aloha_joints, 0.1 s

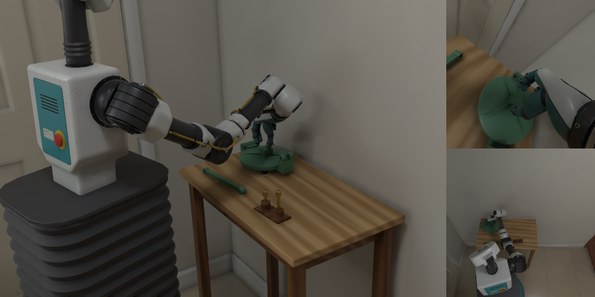R joints 53 -7 63 37 -94 -62, 626 -41 81, 4 13 -99, 25 96 13, 44, tips 15 17 125, 23 76 126, 6 77 125, -10 40 66, -21 39 59. Torso joints 314. Base. Camera -667 -1219 810, 63 67 -39, 71 -70 -6
[0.925, -0.118, 1.095, 0.647, -1.640, -1.085, 0.46, 0.015, 0.017, 0.125, 0.023, 0.076, 0.126, 0.006, 0.077, 0.125, -0.010, 0.040, 0.066, -0.021, 0.039, 0.059, 0.314, 0.000, 0.000, 0.000]

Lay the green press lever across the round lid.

[0.850, -0.133, 1.280, 0.638, -1.733, -1.019, 0.46, 0.015, 0.017, 0.125, 0.023, 0.076, 0.126, 0.006, 0.076, 0.125, -0.010, 0.041, 0.066, -0.021, 0.039, 0.060, 0.314, 0.000, 0.000, 0.000]
